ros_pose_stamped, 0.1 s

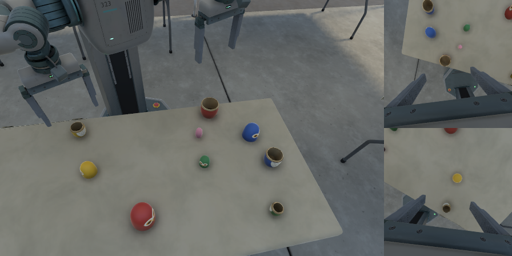R 409 -327 238, 0 1 -100, 0 -100 -1, 128. L 502 132 327, 0 1 -100, 0 -100 -1, 128. Base. Camera 981 -341 790, -47 39 -79, 59 81 5
right_pose: {position: {x: 0.4088, y: -0.3266, z: 0.2377}, orientation: {x: -1.000, y: 0.000, z: 0.000, w: 0.003}}
right_gripper: {position: 0.1280}
left_pose: {position: {x: 0.5017, y: 0.1318, z: 0.3271}, orientation: {x: -1.000, y: 0.000, z: -0.001, w: 0.003}}
left_gripper: {position: 0.1280}
base: {forward: 0.0000, left: 0.0000, turn_left: 0.000}

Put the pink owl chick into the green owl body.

right_pose: {position: {x: 0.4109, y: -0.3228, z: 0.2379}, orientation: {x: -1.000, y: 0.000, z: 0.001, w: 0.001}}
left_pose: {position: {x: 0.5040, y: 0.1361, z: 0.3251}, orientation: {x: -1.000, y: 0.000, z: 0.001, w: 0.001}}
base: {forward: 0.0202, left: 0.0325, turn_left: 0.000}
